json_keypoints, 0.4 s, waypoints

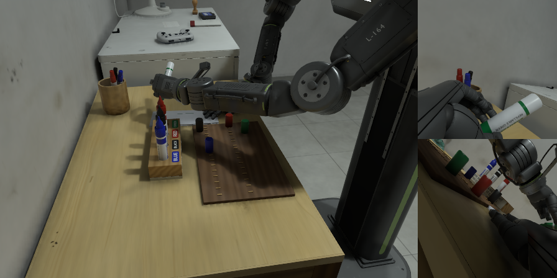R 370 -151 706, 35 21 -91, 79 45 41, 25, tips 46 87 63, 23 120 81, 4 129 86, -15 122 82, -34 103 72. L 553 -196 839, 1 -89 -46, -93 16 -33, 16, tips 13 -24 104, 20 -53 105, 5 -52 105, -8 -36 47, -18 -35 43. Base. Camera 555 682 1195, -13 -83 -54, -99 16 -1
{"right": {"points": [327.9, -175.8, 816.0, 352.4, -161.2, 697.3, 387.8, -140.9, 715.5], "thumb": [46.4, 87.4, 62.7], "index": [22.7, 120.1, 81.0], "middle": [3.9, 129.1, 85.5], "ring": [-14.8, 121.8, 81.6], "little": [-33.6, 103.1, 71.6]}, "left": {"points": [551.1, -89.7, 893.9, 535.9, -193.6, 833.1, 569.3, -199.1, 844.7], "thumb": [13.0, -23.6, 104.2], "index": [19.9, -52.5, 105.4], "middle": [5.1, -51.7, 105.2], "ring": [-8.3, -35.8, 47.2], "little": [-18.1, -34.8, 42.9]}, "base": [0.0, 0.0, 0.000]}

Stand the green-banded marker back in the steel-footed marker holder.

{"right": {"points": [328.5, -175.6, 815.5, 352.9, -160.9, 697.0, 387.4, -141.2, 714.5], "thumb": [46.4, 87.4, 62.6], "index": [22.7, 119.9, 81.3], "middle": [3.9, 126.9, 88.1], "ring": [-14.8, 120.9, 82.4], "little": [-33.8, 102.8, 71.8]}, "left": {"points": [501.7, -60.0, 929.9, 550.1, -139.5, 853.4, 561.8, -145.3, 869.7], "thumb": [14.0, -33.6, 101.2], "index": [18.9, -46.2, 103.3], "middle": [5.1, -47.7, 103.2], "ring": [-8.4, -36.0, 47.1], "little": [-17.8, -34.8, 42.9]}}
